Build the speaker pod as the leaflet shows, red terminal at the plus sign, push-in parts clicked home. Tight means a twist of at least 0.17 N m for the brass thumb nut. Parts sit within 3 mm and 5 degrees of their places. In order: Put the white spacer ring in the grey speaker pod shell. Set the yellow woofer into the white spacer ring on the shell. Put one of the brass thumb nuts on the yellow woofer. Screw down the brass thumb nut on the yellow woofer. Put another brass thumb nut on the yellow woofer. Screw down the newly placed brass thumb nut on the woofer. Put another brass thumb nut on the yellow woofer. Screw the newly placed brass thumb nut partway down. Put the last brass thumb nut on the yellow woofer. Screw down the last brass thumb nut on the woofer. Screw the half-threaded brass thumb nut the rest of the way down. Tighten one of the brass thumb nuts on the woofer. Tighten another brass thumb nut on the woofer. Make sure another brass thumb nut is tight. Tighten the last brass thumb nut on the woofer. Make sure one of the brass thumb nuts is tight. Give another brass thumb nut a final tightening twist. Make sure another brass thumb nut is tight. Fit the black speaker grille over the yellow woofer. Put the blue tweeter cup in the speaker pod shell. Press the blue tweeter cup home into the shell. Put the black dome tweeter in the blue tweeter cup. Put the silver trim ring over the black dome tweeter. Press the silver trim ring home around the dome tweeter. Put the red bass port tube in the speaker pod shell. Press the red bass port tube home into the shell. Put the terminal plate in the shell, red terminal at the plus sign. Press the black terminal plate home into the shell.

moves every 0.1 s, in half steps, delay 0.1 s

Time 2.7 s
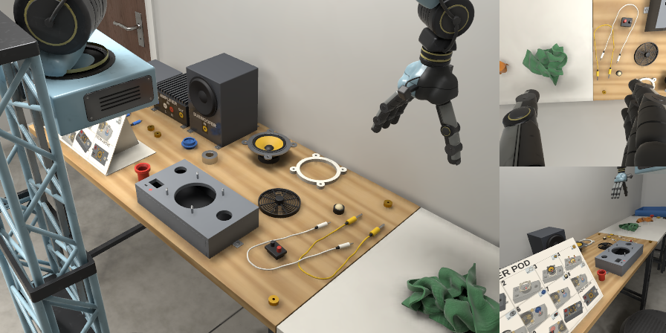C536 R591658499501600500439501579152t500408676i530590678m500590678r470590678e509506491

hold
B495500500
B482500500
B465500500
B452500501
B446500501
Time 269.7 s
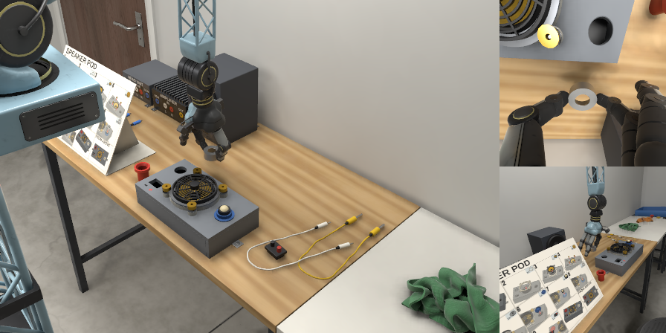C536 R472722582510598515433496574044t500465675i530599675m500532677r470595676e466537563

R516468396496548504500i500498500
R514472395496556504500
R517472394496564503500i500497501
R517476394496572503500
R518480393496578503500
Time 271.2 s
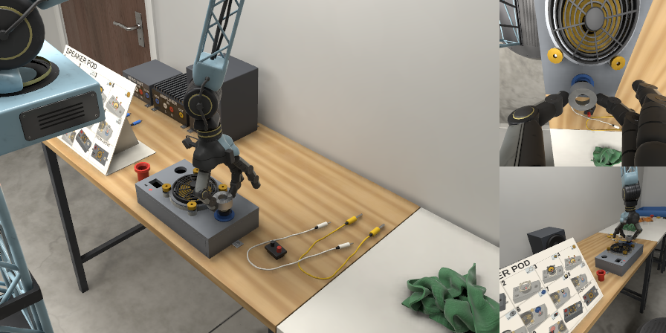C536 R482717521515598491567496574044t500465675i530595676m500532677r470595676e493535526

hold
hold
R502508501
R504516502
R504524502
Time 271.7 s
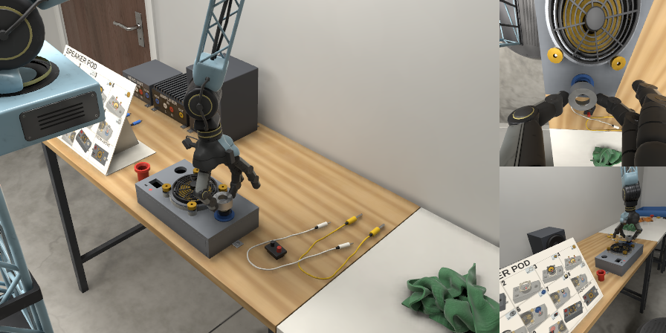C536 R482718521515598491567496574044t500465675i530595676m500532677r470595676e493537527

R504526502
R500522500
R500518500
R500514500
R500516500
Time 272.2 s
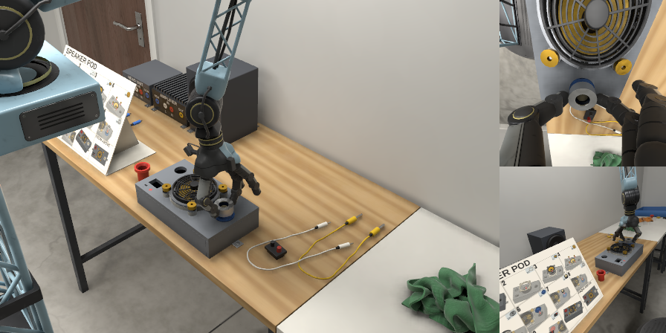C536 R483724521515598491567496574044t500465675i530595676m500532677r470595676e495542527

hold
R500504500
hold
hold
R500502500t500507499m500490498
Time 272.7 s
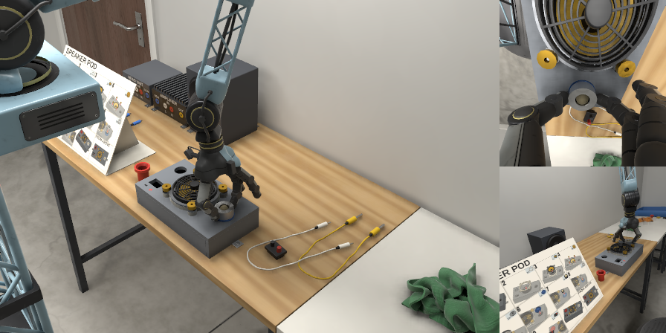C536 R483725521515598491567496574044t500465675i530595676m500532677r470595676e496544527

Rt500501500m500499500
Rt500499500m500501500
R500500500501500503500
R502488501505500507500t500499500m500501500
R504472497511500514500t500499500
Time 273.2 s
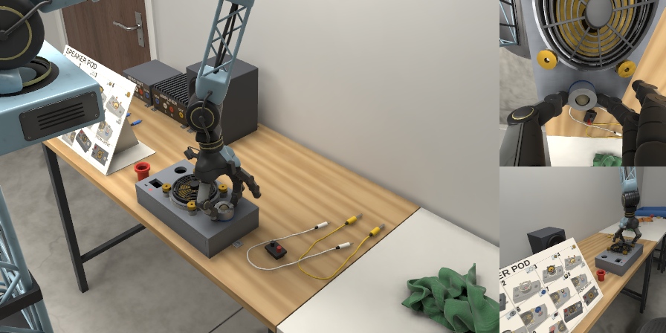C536 R483725521514599492567496574048t500463676i530595676m500534678r470595676e497543526

R503462495515500519500t500495500i500502499m500505500r500502499
R503464495515500519500t500506499i500528482m500490498r500529481
R502480496512500513500t500525493i500523486m500463487r500524486
R502496501t500541484i500511494m500444471r500511494
Rt500496501i500510492m500508503r500509492
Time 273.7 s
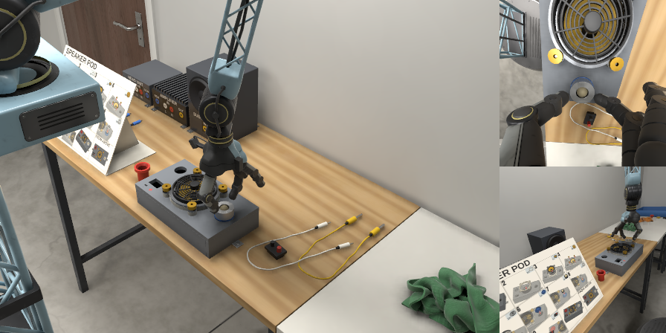C536 R483719521502600502567497574017t500474673i530617663m500514672r470618663e500535509

Rt500487505m500526511r500507494
Rt500488506m500523512
Rt500500503m500504504
Rt500507501m500497501
Rt500505500m500496500
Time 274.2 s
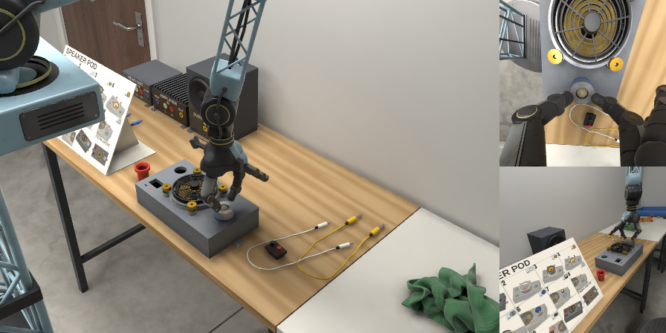C536 R483719521502600502567497574029t500472676i530624657m500524678r470625657e500536509

Rt500506500m500495500
Rt500516494i500497503m500476490r500498502
Rt500501500i500501500m500499500r500499500
Rt500504499i500499500m500496499
R500506500t500496502i500501499m500510504r500502498
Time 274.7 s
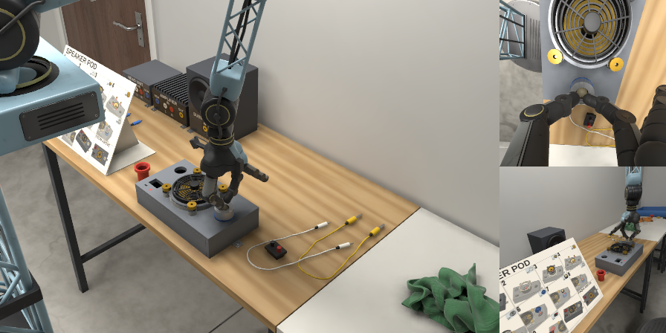C536 R483719521502600502567497574006t500482674i530624658m500511675r470622659e500536509

R500514500i500502498m500505502r500503497
R500522500i500503497r500503497
R500522500i500504496r500505496
R502528501500500500500t500498501m500502501
R502534501t500497502r500505496
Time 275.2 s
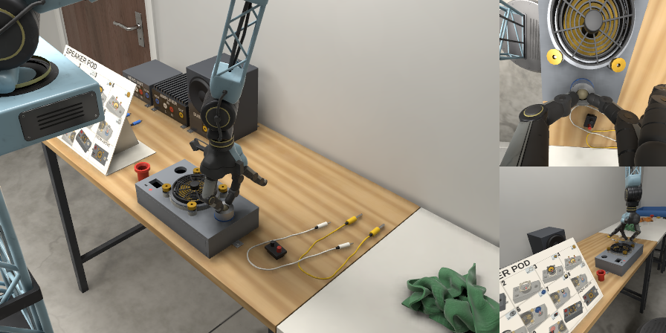C536 R483721521502600502567497574013t500482674i530622660m500518677r470621661e501538510

Rt500496503r500504497
Rm500501502r500502498
Rt500495504
Rt500494505
Rm500501503
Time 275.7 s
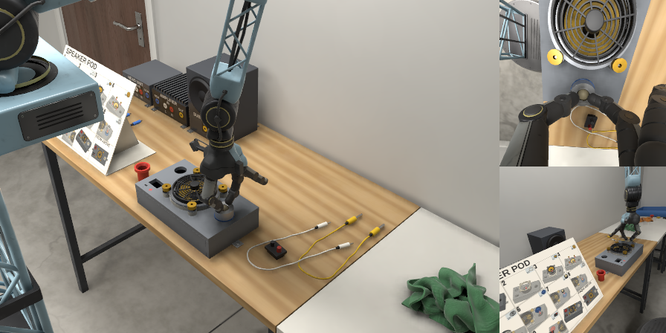C536 R483721521501600501567498574013t500482673i530622660m500519677r470623658e500538511

R504524502t500493505
R504510502t500492505
R500488504t500486505m500507503
R495462506t500481504m500513502
R477446520503498499500t500481501m500513500e475446505
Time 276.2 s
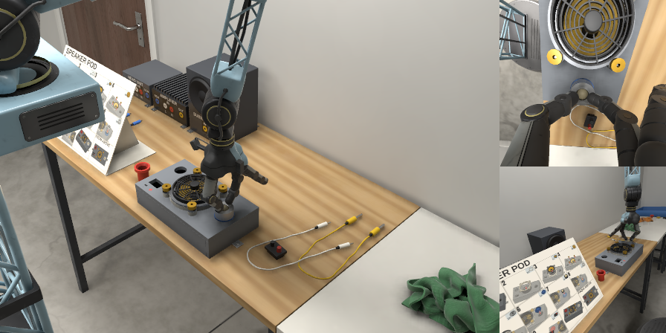C536 R483719521501600501567498574024t500475678i530622660m500522680r470623659e499534511

R454446542501496498500t500490498m500511498e464450531
R434464565500494500500t500493497m500510498
R424482580500492500500t500494498m500510499
R419494582500492500500
R417500581500490500500
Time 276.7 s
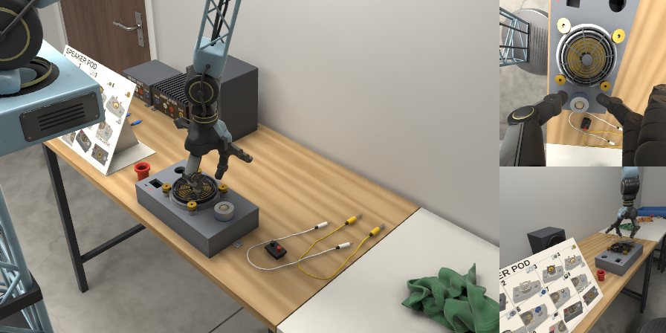C536 R469710535502600502564497577056t500459676i530622660m500538678r470623659e489527526

R415506580499492502500e456514592
R417512581500492500500
R417516581500492500500
R418518580500492500500
R419520582502492501500
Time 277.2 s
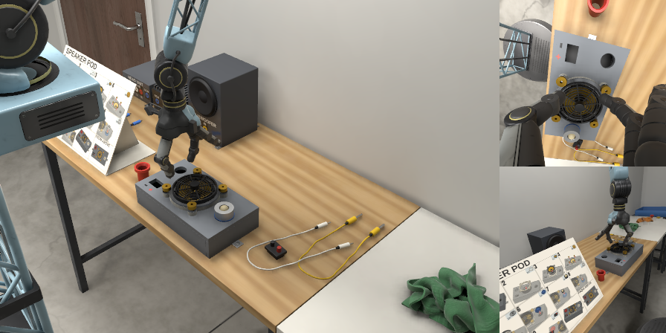C536 R448712555502600502558497581060t500457676i530622660m500541678r470623659e476531550

R420526580502492501500e438530583
R421530577500492500500e435534581
R421536577500492500500
R422542575500492500500
R429552570502492501500
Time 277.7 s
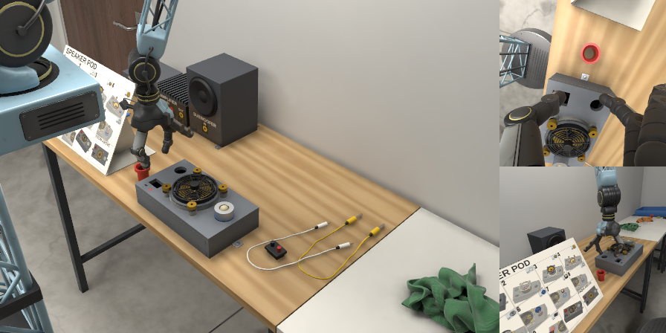C536 R428720575502600502553497585060t500457676i530622660m500541678r470623659e458540571

R446552554502494501500
R469548531
R488530514
R496514503
R500502500
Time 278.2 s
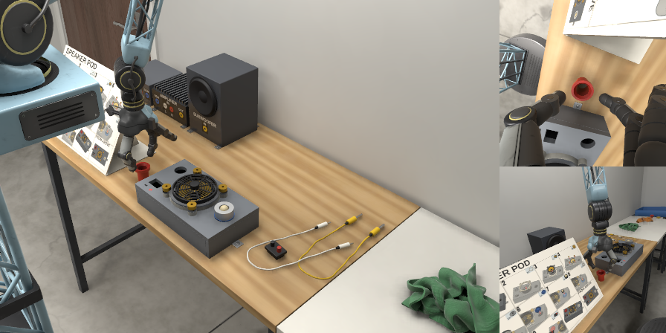C536 R419730584501600502550497587061t500457676i530622660m500541678r470623659e451550579

hold
R500500500
R500502500
R500512500
R500522500
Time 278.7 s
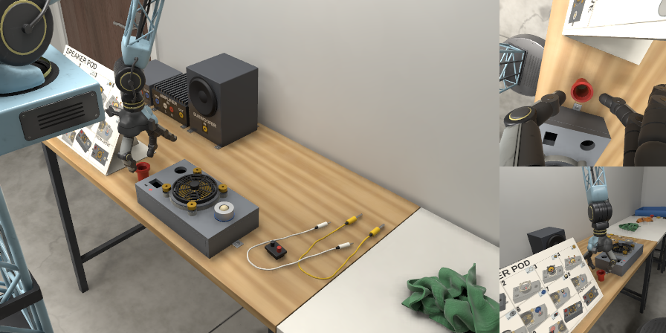C536 R419731584501600503550497587061t500457676i530622660m500541678r470623659e452551579

R500528500
R499526502t500503500i500503497m500498500r500502498
R498518499t500506500m500494500e509522500
R500508500t500509500m500491500e508514497
Rt500506500m500490500
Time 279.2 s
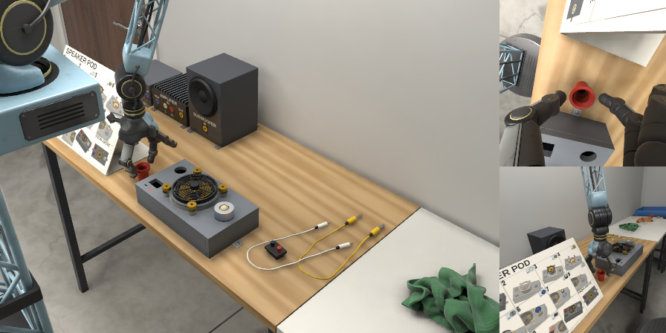C536 R418736585501600503550497587054t500460676i530621660m500538678r470622659e453557580

Rt500506500m500495500
Rt500502499m500499499
Rt500507498i500502498m500492498r500501499
Rt500511497i500499501m500483495r500497502
Rt500514496i500495504m500478493r500494505
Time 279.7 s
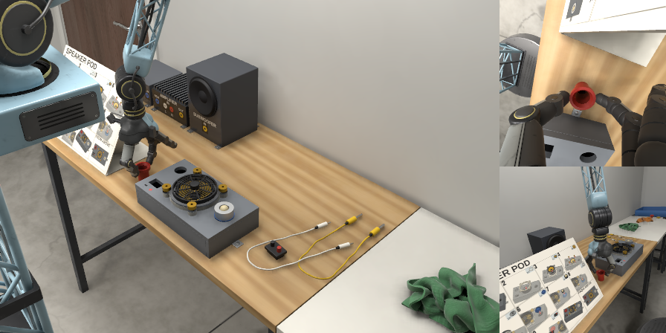C536 R419736585501600503550497587043t500465676i530619662m500532678r470620661e453557579

Ri500493506r500492506
Rt500514496i500492506m500479494r500494504
Ri500493505r500496503
R500490500r500499501
R501476498
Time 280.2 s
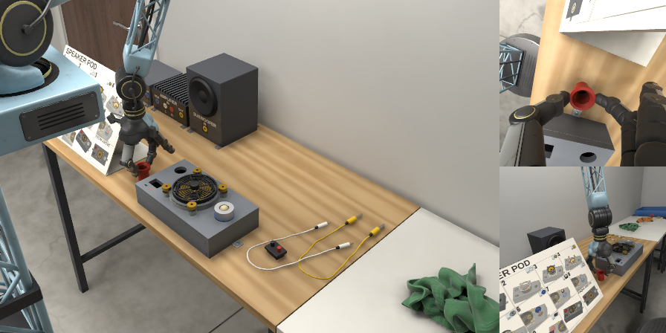C536 R419736585501600503550497587041t500466676i530607671m500531678r470608671e453556579

R512450495i500501499
R526424488
R547410481
R565414472498502499500e505400453
R581426467498504499500e513414448
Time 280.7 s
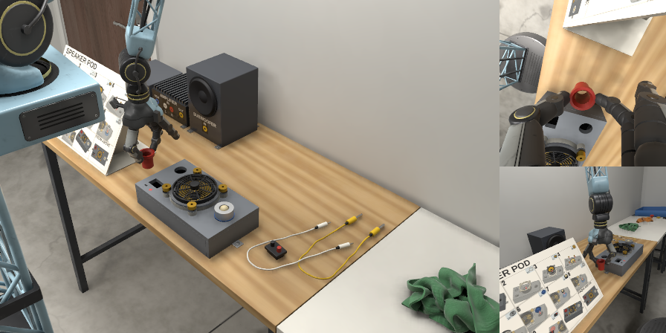C536 R427718581502600503550497586041t500466676i530603673m500531678r470608670e453537572

R594442464e520428447
R594466464500504500500e525456454
R584496466e538490463
R562522475498504499500e542520479
R535536488e538536492
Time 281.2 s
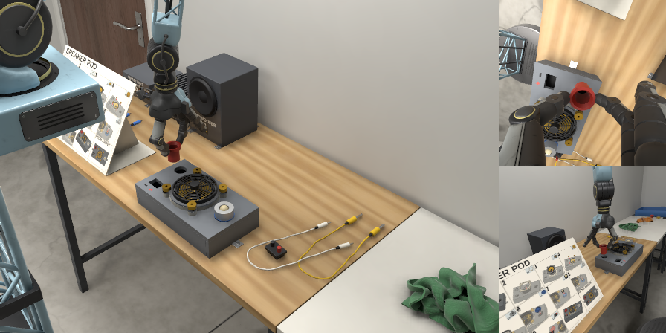C536 R448712573502600503553497585041t500466676i530603673m500531678r470609670e462528561

R513532496e524534501
Re511518501
R498504499
hold
hold
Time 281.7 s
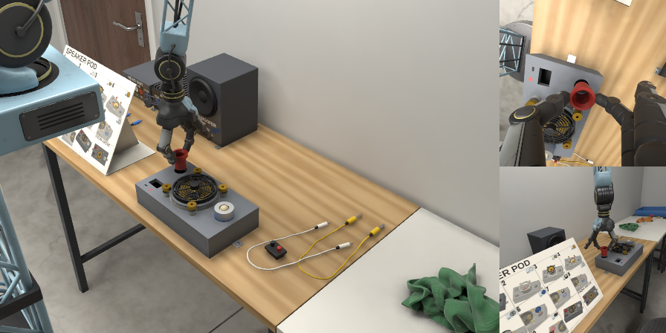C536 R449717573502600502553497585041t500466676i530603673m500531678r470609670e465533561

R500506500502500501500
R498512499
R498516499
R500516500
R500516500
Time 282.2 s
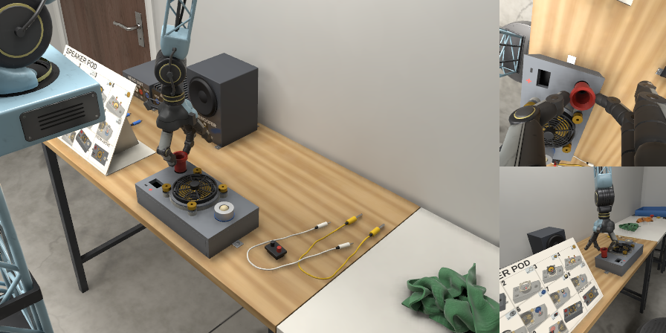C536 R449719573502600503553497585041t500466676i530603673m500531678r470609670e468536560

R501516498
R503522499
R500526500
R499528502
R499524502
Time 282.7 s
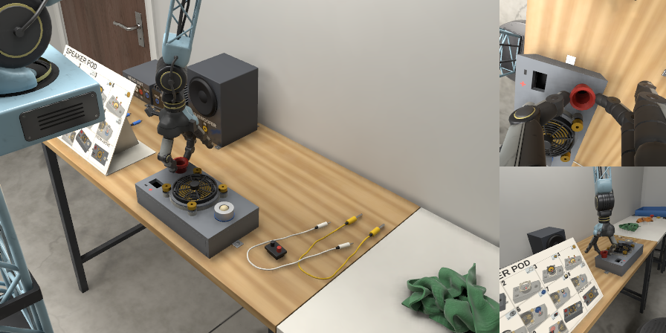C536 R449725573502600503553497585041t500466676i530603673m500531678r470609670e471542561

R500516500
hold
R500502500503500499500
hold
hold
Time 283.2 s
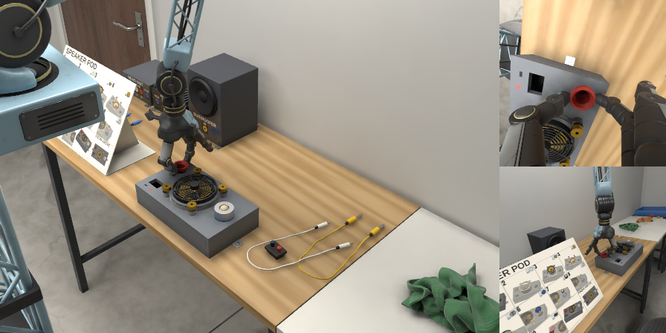C536 R449727573502600503553496585041t500467675i530603673m500531678r470609670e473545560

hold
R500502500500500500500t500506499i500502499m500489497
R500504500t500499500i500501500m500499500
Rm500501500
R500502500
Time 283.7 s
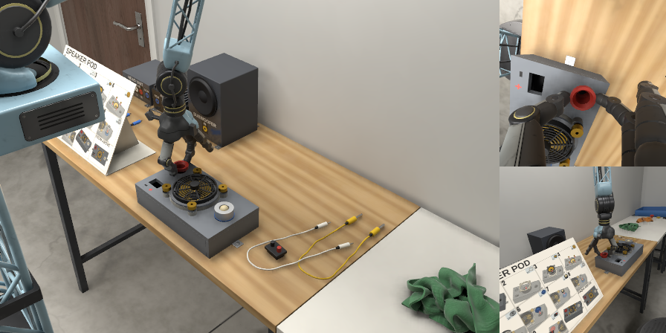C536 R449727573502600503553497585044t500466675i530603673m500533678r470609670e472545561

R502492501t500498500i500499501
R502482501500500500500i500500501m500501500r500501499
R502474501t500494500i500503498m500505499r500503498
R500474500t500498501i500521484m500498500r500516487
Rm500493500
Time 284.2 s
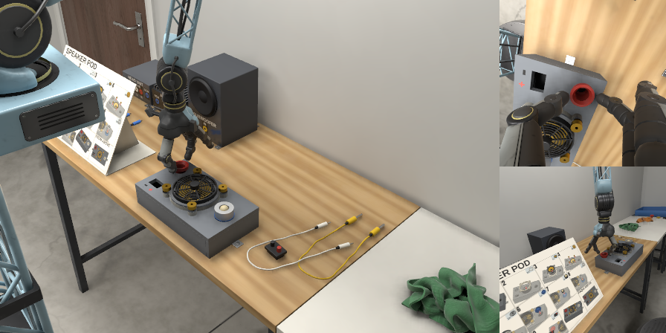C536 R449723573502600503553497585051t500462675i530607671m500536678r470614666e470540561

R501498498t500499500m500489500
Rt500499500m500488500
Rt500509499i500502498m500489497r500504496
Rt500528492i500497502m500467485r500501499
Rt500502500i500501499m500500501r500505496
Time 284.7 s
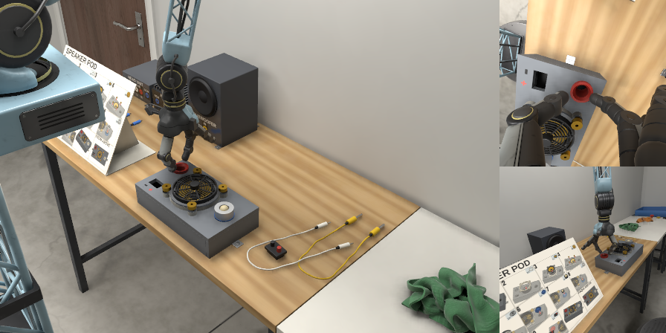C536 R449723573502600503553497585022t500470674i530622660m500515674r470619662e470540561

Rt500498501m500506504
Rt500494503
Rt500501502
Rt500503501
Rt500504500
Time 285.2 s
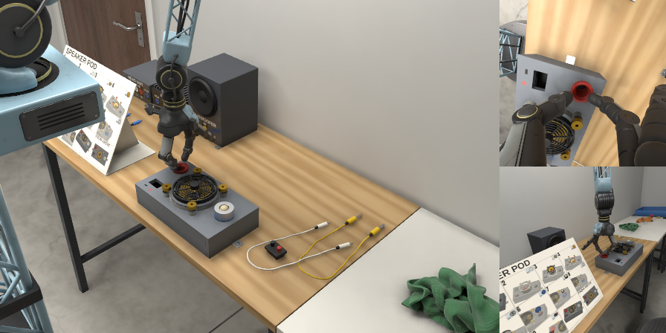C536 R449723573502600503553497585026t500471676i530623659m500520678r470623659e470540561

Rt500505500
R500506500t500503499m500495498
R500512500t500519493i500499501m500471487r500499501
R500518500t500501500i500502498m500501500r500502498
R500520500t500502500i500502498m500500501r500502498
